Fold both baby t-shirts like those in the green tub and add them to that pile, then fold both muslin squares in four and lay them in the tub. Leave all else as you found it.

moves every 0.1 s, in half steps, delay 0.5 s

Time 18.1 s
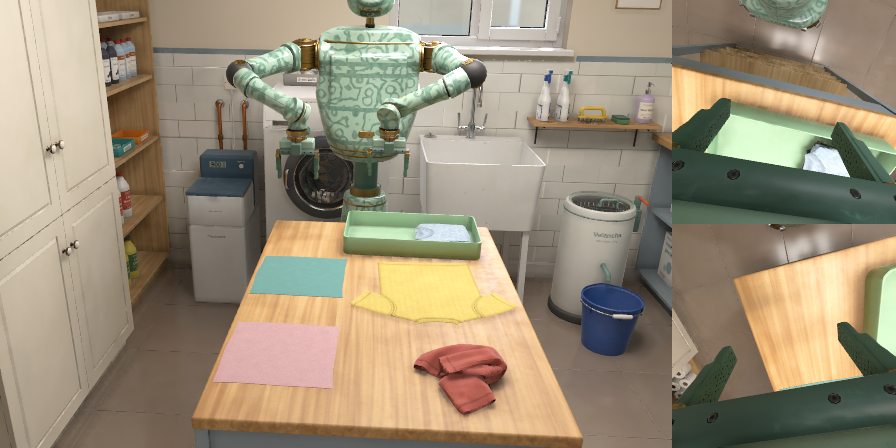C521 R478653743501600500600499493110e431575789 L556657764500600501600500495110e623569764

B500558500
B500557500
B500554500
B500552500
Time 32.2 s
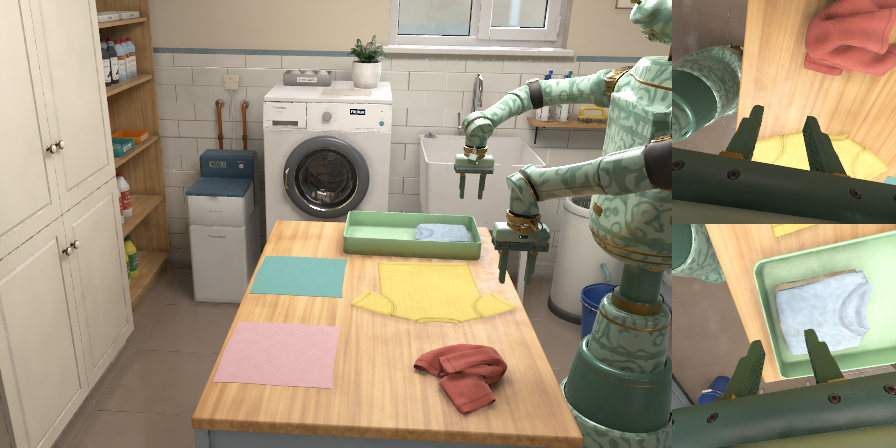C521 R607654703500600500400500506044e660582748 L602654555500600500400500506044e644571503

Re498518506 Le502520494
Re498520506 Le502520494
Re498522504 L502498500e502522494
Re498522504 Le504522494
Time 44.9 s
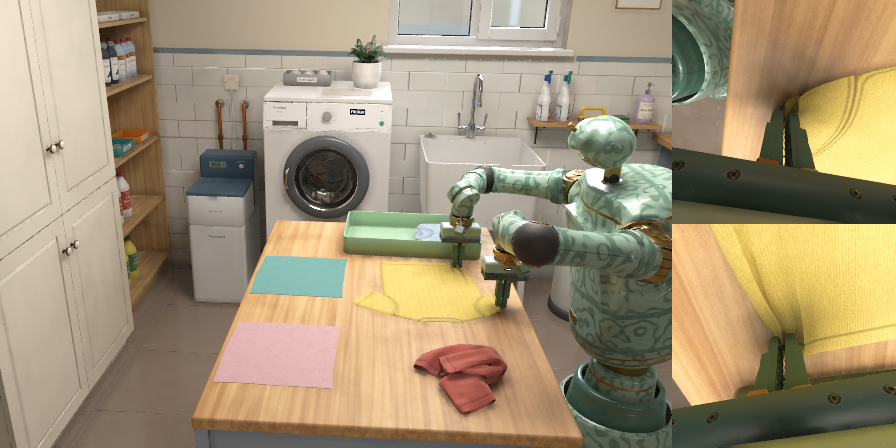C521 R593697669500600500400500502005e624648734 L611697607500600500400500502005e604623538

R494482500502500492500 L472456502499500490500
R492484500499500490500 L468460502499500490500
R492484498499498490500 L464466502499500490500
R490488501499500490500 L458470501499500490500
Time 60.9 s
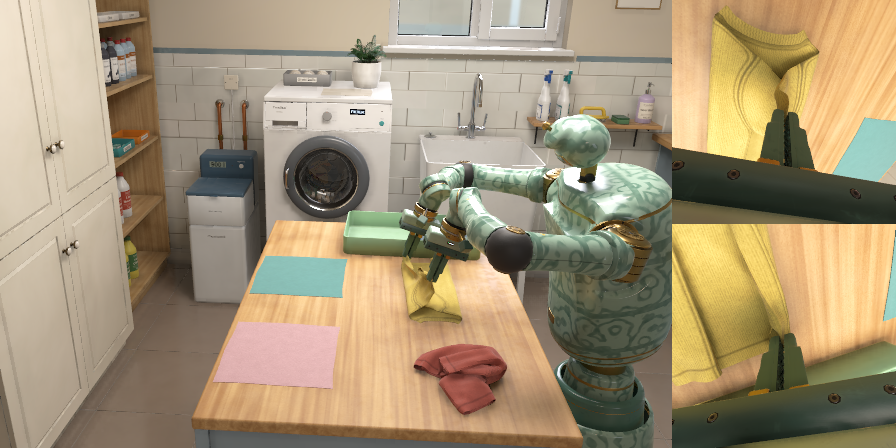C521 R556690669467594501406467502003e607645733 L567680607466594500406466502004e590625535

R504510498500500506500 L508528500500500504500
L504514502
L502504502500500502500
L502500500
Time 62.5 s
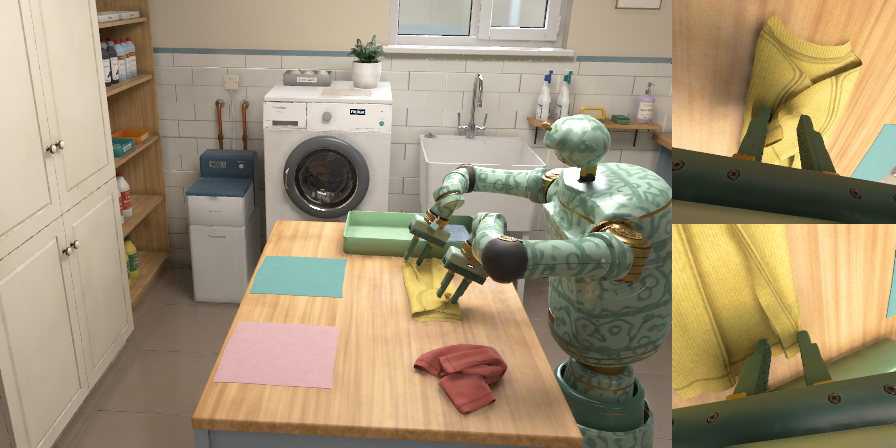C521 R560693669458591500409458502030e610648736 L575692607458591500409458502031e589630536

R522472501500504498500 L522470501500504498500
R524468501498508496500 L518466501498508492500
R524468499495514490500 L508464504495514488500
R524468499493520486500 L502464506495520484500
R524468499493522486500 L500466506495522482500
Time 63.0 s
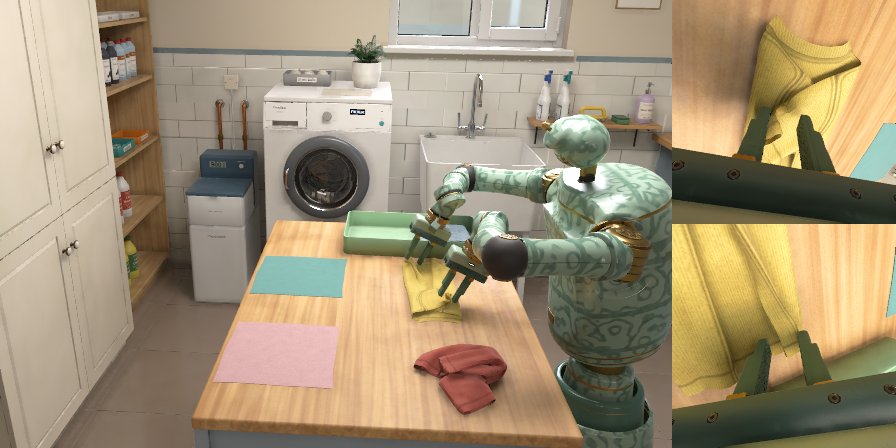C521 R561691669458591500409458502030e610647736 L577690606458591500409458502031e589628536

R524470501493522486500 L500466508493524482500
R522470501493522486500 L499468510493524482500
R520472501493522486500 L497470510493522482500
R518472499493522486500 L495472510493522480500
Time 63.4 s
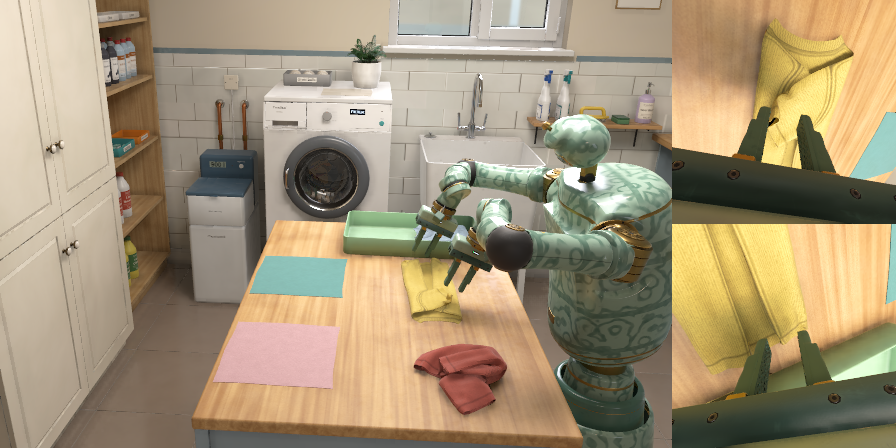C521 R566684669464593501408464513030e609643736 L579682607465594502407465512031e591623535

R516474499495520486500 L493474512495520482500
R512478499495516488500 L495480510497516486500
R508484500496512492500 L494486508497512490500
L498494504498506496500
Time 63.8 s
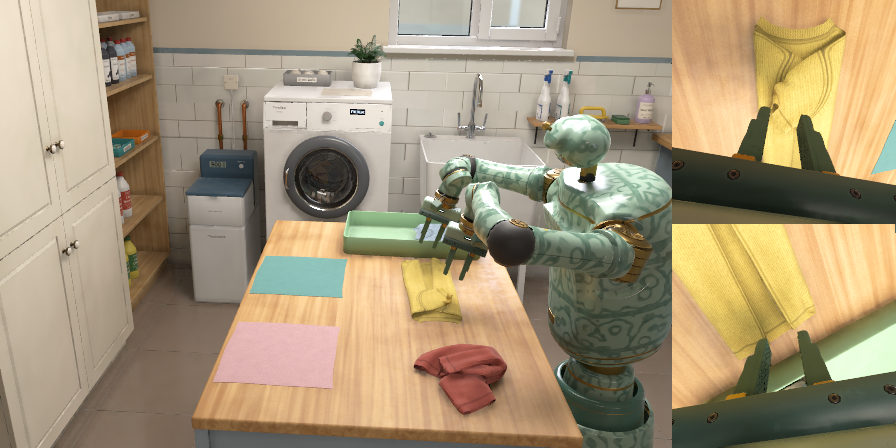C521 R571678669474596501408474530030e608640735 L579675609479598502407480531031e591621536

R502498502500502498500 L500498502
hold
hold
B500499500
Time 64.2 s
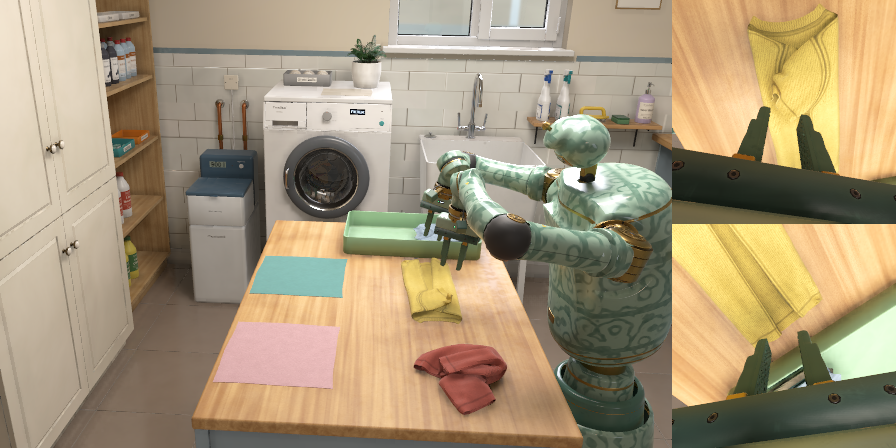C521 R574673669482598500411484543030e608637734 L577671611491600501410492543031e590620540

B500491500
B500478500
R502500506 B500467500
R502500506 B500464500
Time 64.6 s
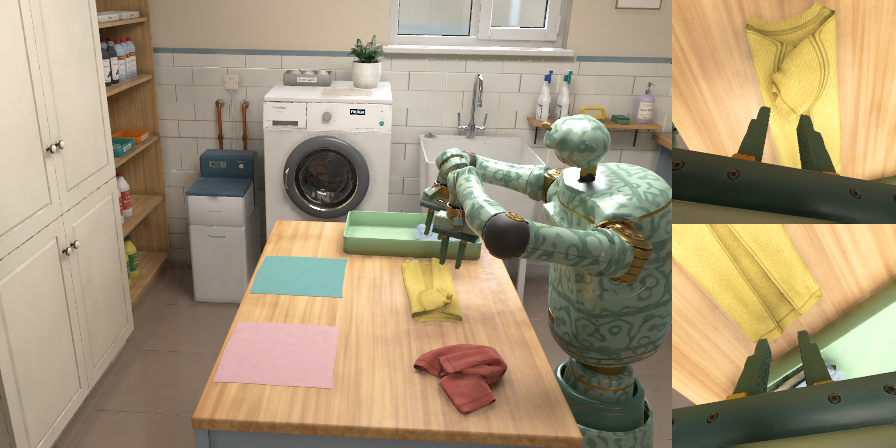C521 R574673669483599500411485544030e608637734 L577671612491600500410492544031e590619540

B500469500
B500481500
hold
hold
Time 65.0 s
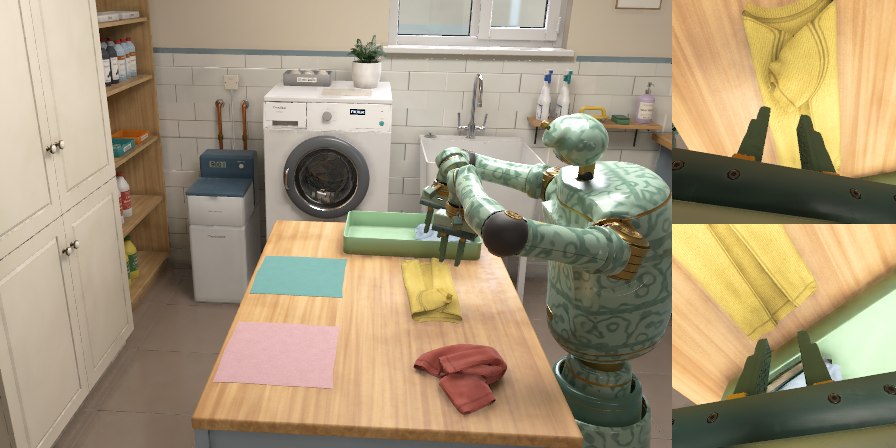C521 R574673678483599500411484544030e608637743 L577671620491600500410492544031e590620549

hold
hold
hold
hold
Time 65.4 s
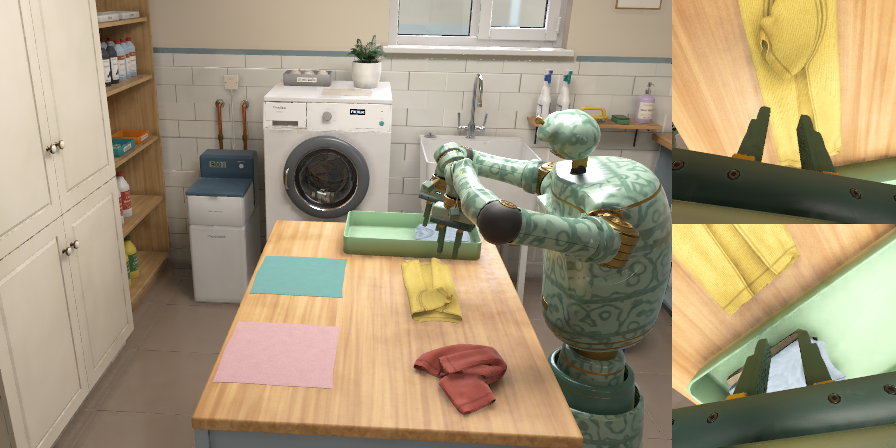C521 R575673687483599500411485544030e609637752 L578671630491600500410492544031e591619558

hold
hold
hold
R506498496498506500508 L488498505500506498508
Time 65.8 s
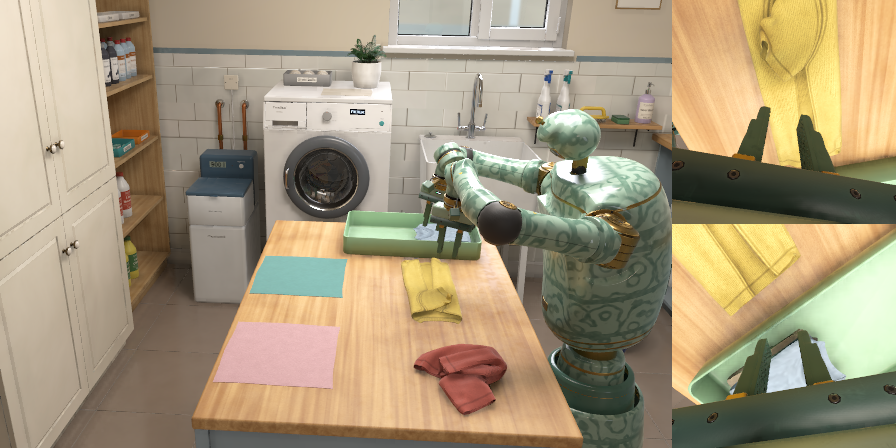C521 R575673687483599500411485544030e609637752 L578671629491600500410492544031e591619558

R511498491498514502500 L475498510502514496500
R517500487496520502500 L463500516502522494500
R519500481494526502500 L453502521502526492500
R519500481494528502500 L451502525502528492500
R519500481494530502500 L454502527502530492500
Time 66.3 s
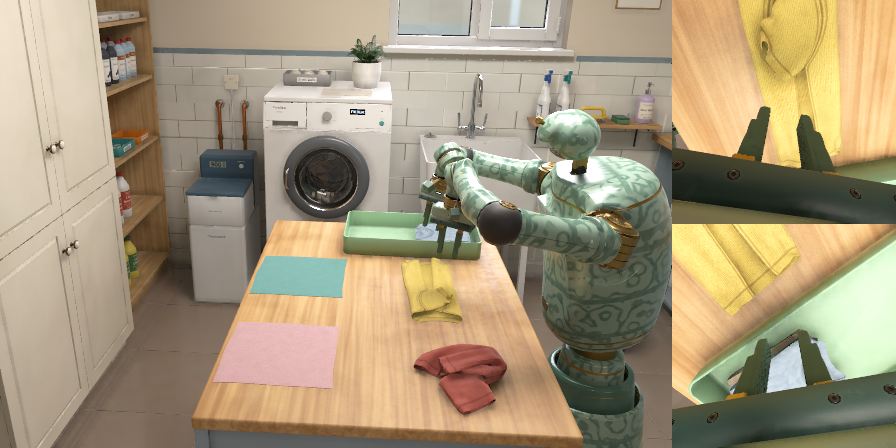C521 R575673686483599500412485544030e609637751 L577671629491600500411492544031e590620558

R517500481492528502500 L458502529502530492500
R515500483492528502500 L462502530502530492500
R513500483494528502500e491496487 L464504532504530494500
R513500483494528500500e491496487 L468504534504530494500
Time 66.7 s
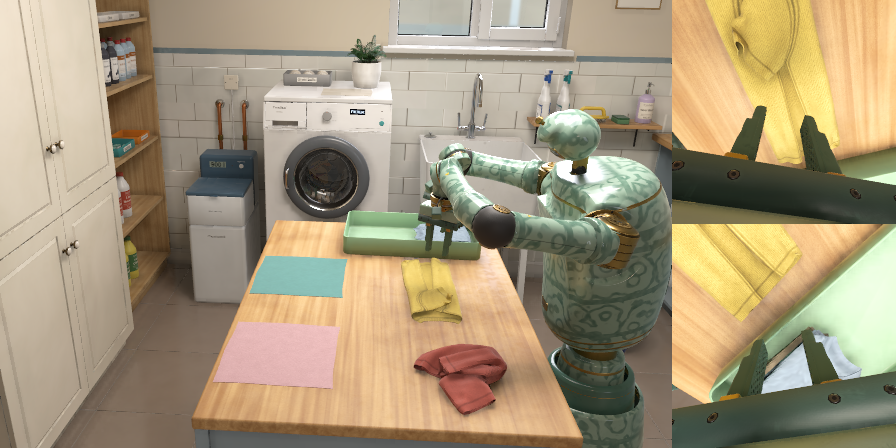C521 R579673683481598500421485559038e607639749 L568671633498600502419497559039e588625564

R511500483494528502500e493494488 L474506536502530492500
R509502483494528502500e493492488 L478506537502528492500
R507502484494528502500e491496489 L484508539502528492500
R505502484494528502500e491498489 L486508537502530494500
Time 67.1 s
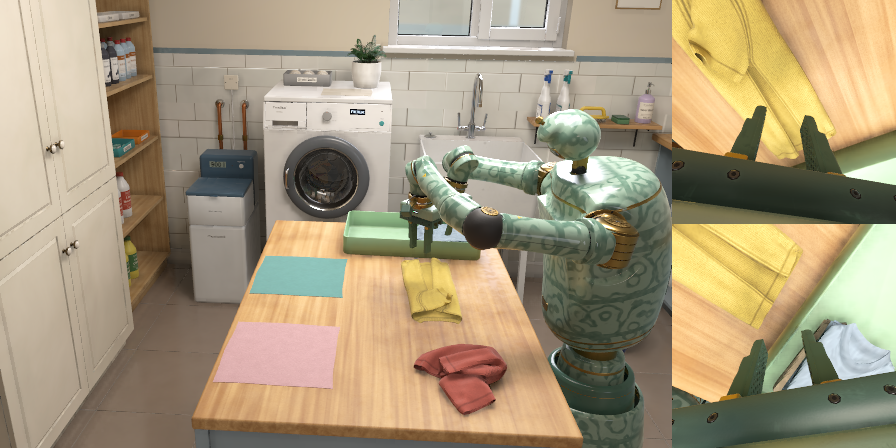C521 R582673679479598499436487576038e605640747 L559672640506600503435502576039e585629575

R503502486494528502500e493494488 L490508539504530494500
R503504486492528502500e493500486 L496510540504530492500
R501512484492530502500e493504488 L503516542504530494500
R499524486492528500500e496508492 L505522544504528498500
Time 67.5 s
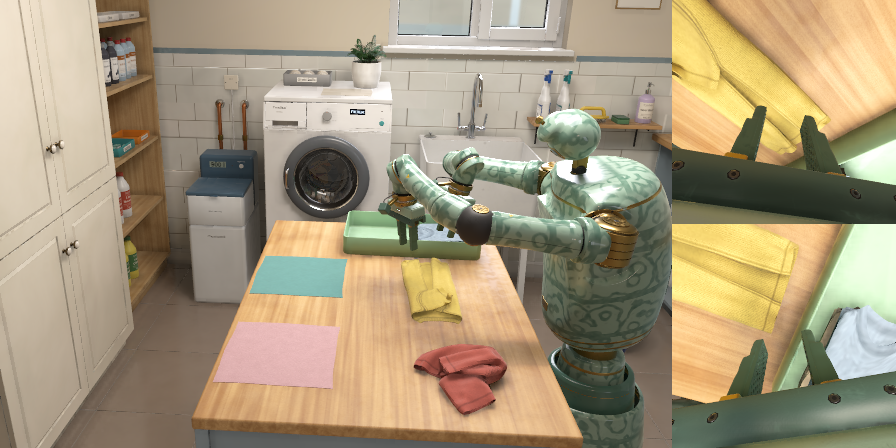C521 R584674675478597500455490589038e603639744 L553673648514599502454505589039e585632589

R497540486494528500500 L505532548506528498500
R495552486494526500500 L505540550506526498500
R495546490494520500500e498522496 L504534540506520500500
R498530494496514500500e500508500 L508522526504514500500
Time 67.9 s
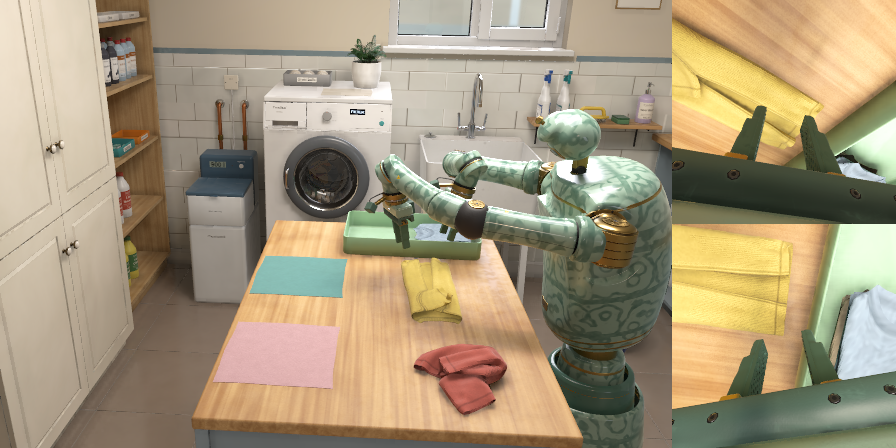C521 R584675672476597500476494597038e602639741 L551676656521598500476505597039e588634605

R500518496498508500500 L507512514502510502500e516492527
R502510498 L502504508e506492508
Le500496500
hold
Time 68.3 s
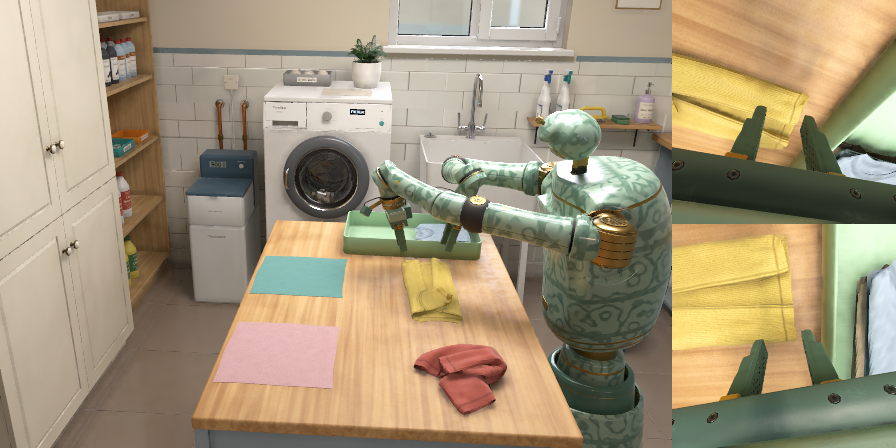C521 R583685669476597501496498600038e601644739 L552683666524597500496501600039e594636620

hold
hold
hold
R500502500 L502504498
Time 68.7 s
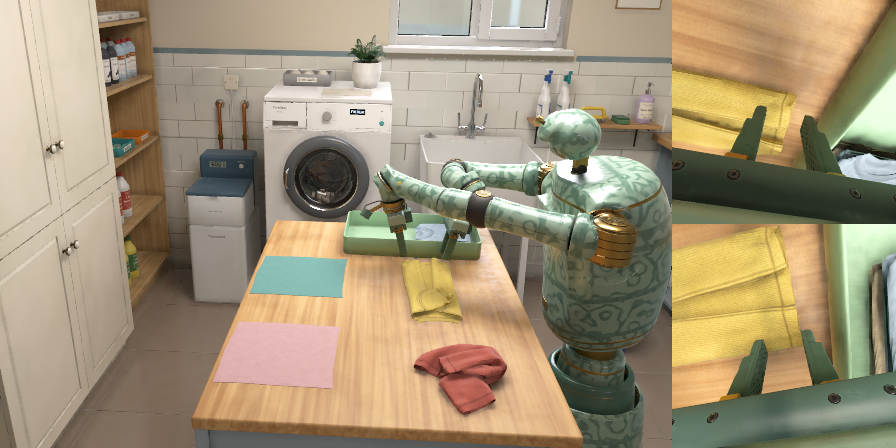C521 R583688668476597501502500600038e601645739 L553686669524597499502500600039e597635624

R500504498 L506510498500500498500
R500508498 L510516495
R502512498 L510520493
R502516498 L509524491
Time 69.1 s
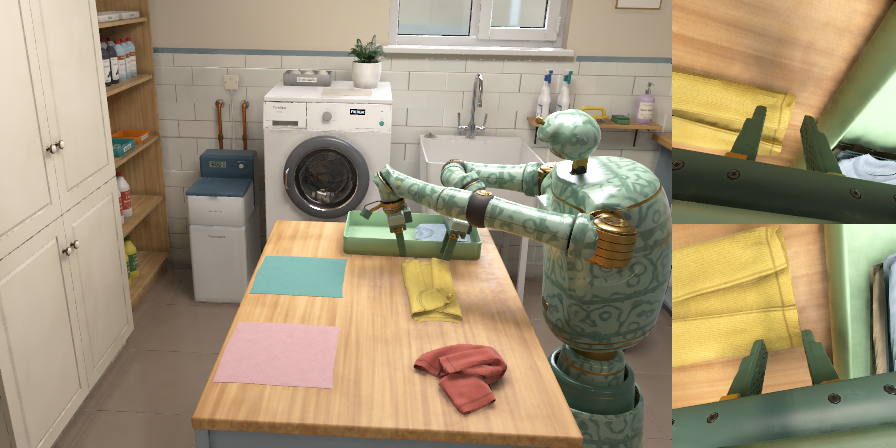C521 R583688668476597501501500600038e601645739 L553686669524597499502500600039e597635624

R502518498 L508524494
R502518500 L506522496
R500518500e502504502 L504522498
R500518500e502498504 L504520498
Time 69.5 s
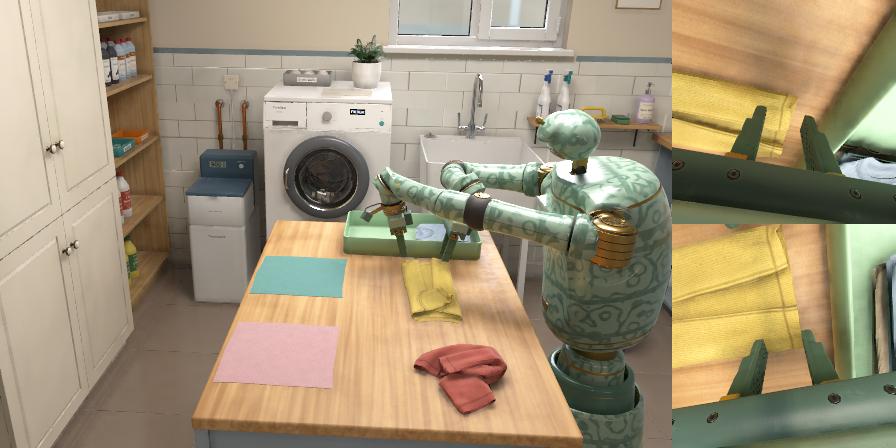C521 R583690668476597501501500600038e601647739 L554689668524597499502500600039e593637618

R502512500e500496504 L502514498
R502506500e500498502 L500506500
hold
hold
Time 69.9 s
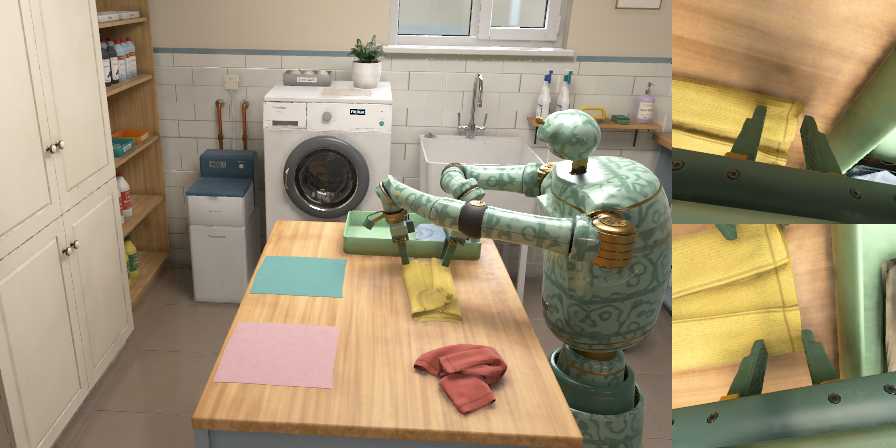C521 R583694668476597501501500600038e601649739 L555694667525597499502500600039e591640614

hold
hold
hold
L500500502
